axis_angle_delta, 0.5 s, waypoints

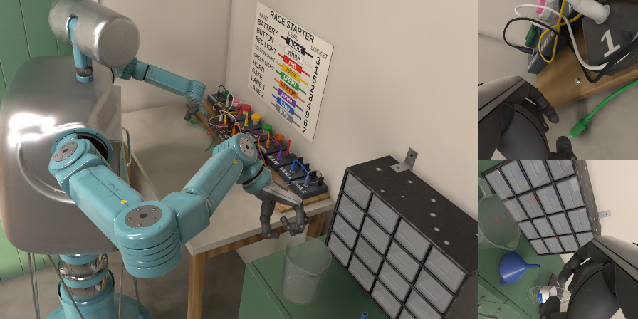R 477 -370 296, 4 -50 -87, 100 9 0, 12, tips 17 28 107, 17 66 108, 7 43 74. L 396 612 26, -36 26 -89, -58 -82 0, 12, tips 17 -28 106, 18 -66 108, 6 -44 74. Base. Camera 174 -1029 994, 22 79 -58, 98 -20 9

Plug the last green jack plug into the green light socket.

right gripper: 1.3; thumb: 0.0 0.0 0.0; index: 0.0 0.1 0.0; middle: 0.0 0.0 0.0
left position: 0.1 -0.6 -1.8; rotation: -0.34 -0.37 0.87 2.7; gripper: 1.3; thumb: 0.0 0.0 0.0; index: 0.0 0.0 0.0; middle: 0.0 0.0 0.0
base: 0.0 0.0 0.0
